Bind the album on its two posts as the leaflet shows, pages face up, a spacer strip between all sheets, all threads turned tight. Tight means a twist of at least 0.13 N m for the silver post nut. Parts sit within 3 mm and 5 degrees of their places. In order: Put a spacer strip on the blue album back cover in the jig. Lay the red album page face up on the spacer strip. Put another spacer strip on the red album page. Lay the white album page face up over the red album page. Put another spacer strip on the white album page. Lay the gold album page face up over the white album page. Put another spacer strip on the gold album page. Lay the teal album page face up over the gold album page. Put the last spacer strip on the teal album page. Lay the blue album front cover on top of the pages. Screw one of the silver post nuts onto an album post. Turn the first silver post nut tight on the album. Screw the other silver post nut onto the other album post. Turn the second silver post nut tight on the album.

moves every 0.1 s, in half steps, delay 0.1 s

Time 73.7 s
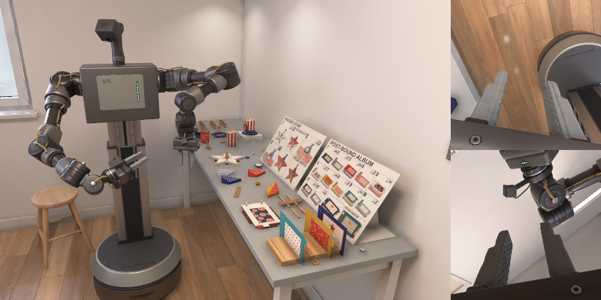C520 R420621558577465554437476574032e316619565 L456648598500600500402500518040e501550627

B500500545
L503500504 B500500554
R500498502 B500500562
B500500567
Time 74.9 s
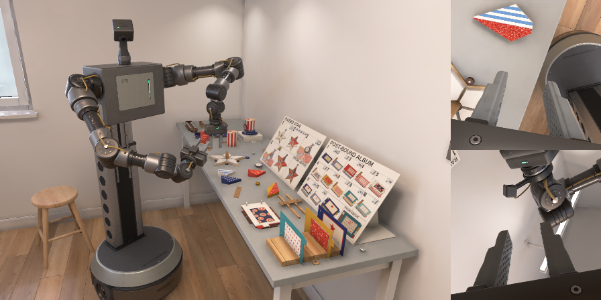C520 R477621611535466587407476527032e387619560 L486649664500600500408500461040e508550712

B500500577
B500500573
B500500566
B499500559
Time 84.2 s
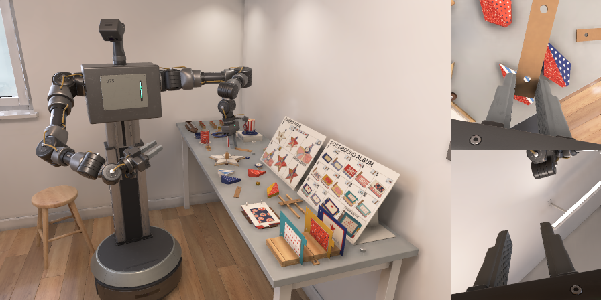C520 R431611564571466561430476568032e325619561 L510644646518598491454501411022e521561705

R503500504 B500500486
L501500504 B501500496
B505500500
B511500501
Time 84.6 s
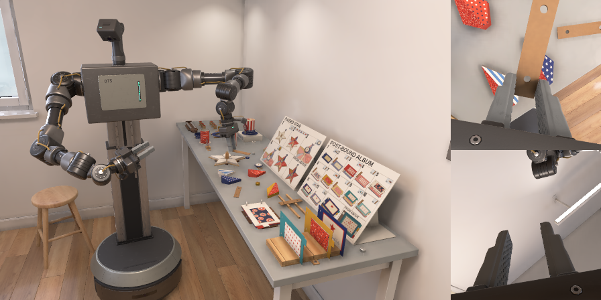C520 R425611561574466558434476571032e319619562 L508644640518598490450501413022e522562697

B517500501
B522500501
B528500500
B533500500
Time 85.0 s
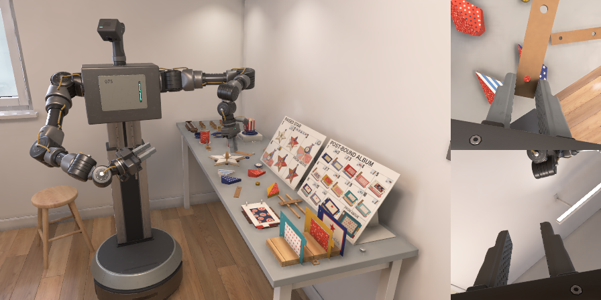C520 R428611556574466558434476571032e322619557 L511644634518598490450500413022e525562692

B538500500
B544500500
B549500500
B553500500
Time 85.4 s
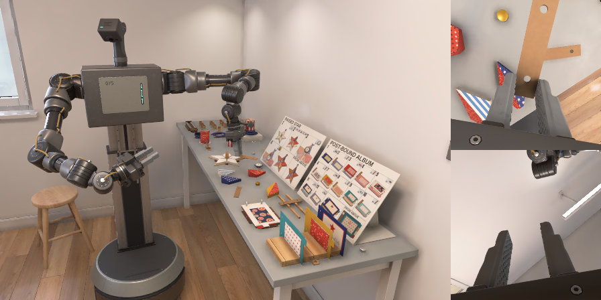C520 R434611542574466558434476571032e328619542 L517644620518598490450500413022e531562678

B557500500
B561500500
B566500500
B569500500
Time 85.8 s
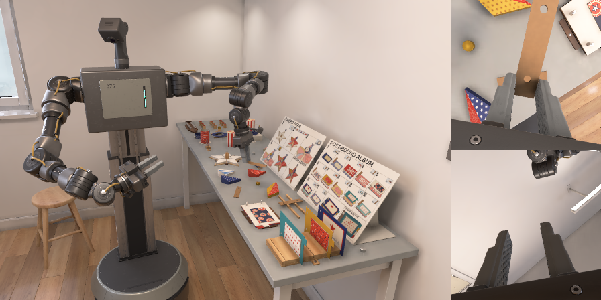C520 R443611520574466558434476571032e337619520 L525644598518598490450500413022e540562656

B570500500
B573500500
B574500500
B575500500
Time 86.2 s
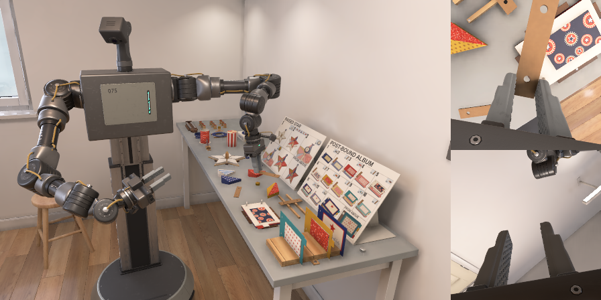C520 R454611492574466558434476571032e348619493 L537644571518598490450500413022e551562629

B577500500
B578500500
B578500500
L500500500 B577500500
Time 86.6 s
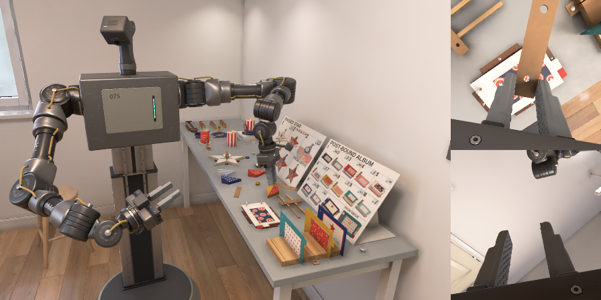C520 R466611463574466558434476571032e360619464 L549644542518598490450500413022e563562599

B577500500
B575500500
B572500500
B570500500
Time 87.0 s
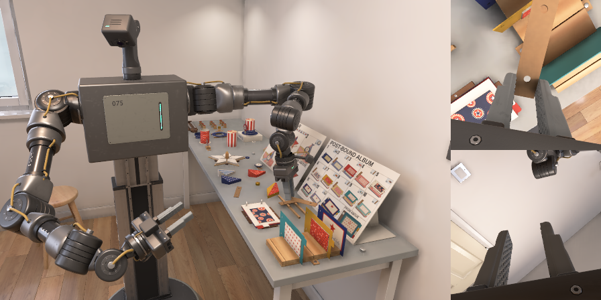C520 R478611433574466558434476571032e372619434 L561644512518598490450500413022e575562570

B568500500
B564500500
B561500500
B557500500
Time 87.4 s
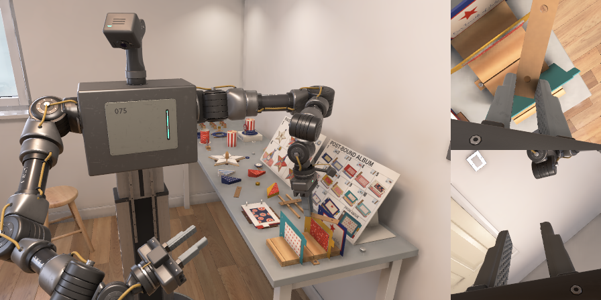C520 R489611407574466558434476571032e383619408 L572644486518598490450500413022e586562544

B553500500
B548500500
B543500500
B538500500
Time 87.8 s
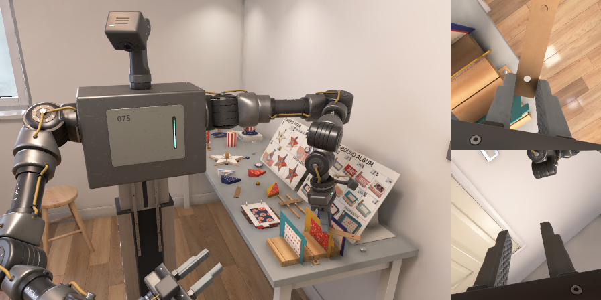C520 R498611386574466558434476571032e391619387 L580644465518598490450501413022e594562523

B532500500
B528500500
B522500500
B516500500
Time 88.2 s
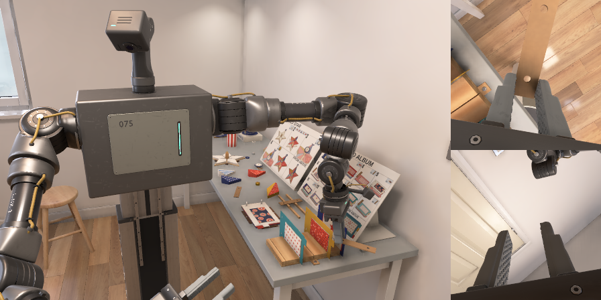C520 R503611373574466558434476571032e397619374 L586644452518598490450501413022e599562510

B510500500
hold
hold
hold
